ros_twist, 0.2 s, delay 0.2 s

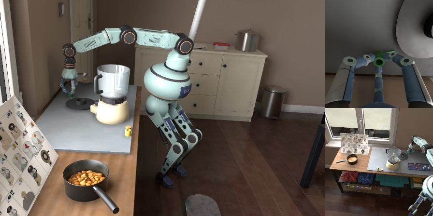R -433 -589 46, 0 -1 -100, 19 -98 1, 21, tips 0 -18 146, 17 9 146, -16 9 146. Base. Camera 931 -1665 694, -50 77 -39, 82 57 9

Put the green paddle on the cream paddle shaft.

twist: {linear: {x: 0.000, y: 0.000, z: 0.044}, angular: {x: 0.00, y: 0.00, z: 0.00}}
gripper: {position: 0.006}
thumb: {thumb_x: 0.000, thumb_y: 0.000, thumb_z: 0.000}
index: {index_x: 0.000, index_y: 0.000, index_z: 0.000}
middle: {middle_x: 0.000, middle_y: 0.000, middle_z: 0.000}
cmd_vel: {linear: {x: 0.000, y: 0.000}, angular: {z: 0.00}}
